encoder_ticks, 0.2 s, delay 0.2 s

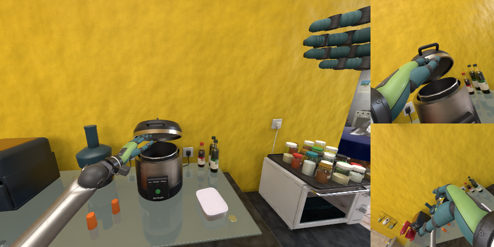R joints 92 34 -4 120 85 -87 118, 320 -124 1581, 0 100 -1, 100 1 8, 96, tips 15 -12 123, 21 106 124, 4 106 125, -13 107 122, -28 104 102. L joints 32 49 -9 114 33 -40 39, 639 304 1226, 77 -31 -55, -60 -9 -79, 29, tips 69 -88 87, 32 -128 111, 6 -136 117, -21 -129 112, -45 -108 97. Camera 141 19 1503, 95 19 -24, 20 -98 0
3093,2433,2005,3417,3016,1054,3391,96,15,-12,123,21,106,124,4,106,125,-13,107,122,-28,104,102,2407,2604,1947,3345,2427,1594,2494,29,69,-88,87,32,-128,111,6,-136,117,-21,-129,112,-45,-108,97

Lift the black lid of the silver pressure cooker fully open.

3093,2433,2005,3417,3016,1054,3391,96,15,-12,123,21,106,124,4,106,125,-13,107,122,-28,104,102,2503,2551,1878,3228,2419,1616,2449,29,69,-88,87,32,-128,111,6,-136,117,-21,-129,112,-45,-108,97
